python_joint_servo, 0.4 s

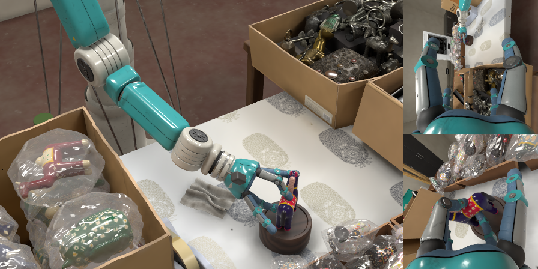R joints 18 5 37 63 59 -25 108, 580 -489 109, 93 -12 -34, -34 3 -94, 21, tips 0 -15 121, 80 0 120, 0 20 122, -81 0 120. L joints 17 34 -14 119 84 -69 23, 399 115 338, 16 -88 -44, -91 4 -41, 126, tips 0 73 123, 73 0 123, 0 -73 123, -73 0 123. Torso joints 456. Camera 656 -1332 1054, -21 71 -67, 97 26 -2
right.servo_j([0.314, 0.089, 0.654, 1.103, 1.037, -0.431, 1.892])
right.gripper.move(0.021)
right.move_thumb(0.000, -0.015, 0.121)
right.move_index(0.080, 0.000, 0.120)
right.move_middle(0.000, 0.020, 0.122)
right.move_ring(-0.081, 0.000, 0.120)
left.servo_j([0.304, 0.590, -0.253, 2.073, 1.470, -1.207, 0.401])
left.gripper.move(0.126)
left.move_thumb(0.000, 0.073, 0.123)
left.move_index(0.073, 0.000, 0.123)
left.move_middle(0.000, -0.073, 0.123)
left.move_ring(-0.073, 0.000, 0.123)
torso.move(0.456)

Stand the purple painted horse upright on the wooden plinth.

right.servo_j([0.316, 0.095, 0.650, 1.082, 1.062, -0.424, 1.868])
right.gripper.move(0.006)
right.move_thumb(0.000, 0.009, 0.105)
right.move_middle(0.000, -0.017, 0.095)
right.move_ring(-0.085, 0.000, 0.117)
